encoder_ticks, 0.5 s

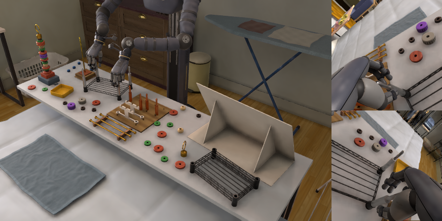R joints 32 30 -54 98 17 -67 48, 548 -123 104, 0 0 -100, 99 11 0, 35, tips 14 22 124, 24 72 126, 6 72 126, -10 40 66, -21 39 60. L joints 36 18 -47 81 7 -73 56, 619 126 106, 1 0 -100, -98 -21 -1, 19, tips 24 -31 123, 24 -68 125, 5 -63 123, -10 -41 58, -22 -42 53. Torso joints 816. Base. Camera 1665 1278 982, -65 -51 -57, -62 79 0
2412,2394,1433,3163,2238,1283,2592,35,14,22,124,24,72,126,6,72,126,-10,40,66,-21,39,60,2457,2248,1510,2972,2123,1216,2681,19,24,-31,123,24,-68,125,5,-63,123,-10,-41,58,-22,-42,53,816,0,0,2048

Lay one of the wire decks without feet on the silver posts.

2436,2522,1469,3352,2380,1226,2517,77,15,1,124,24,93,126,6,93,125,-10,40,65,-21,39,60,2455,2292,1538,3148,2162,1077,2661,28,14,-25,124,24,-68,125,6,-68,125,-10,-40,63,-22,-39,59,815,0,0,2048
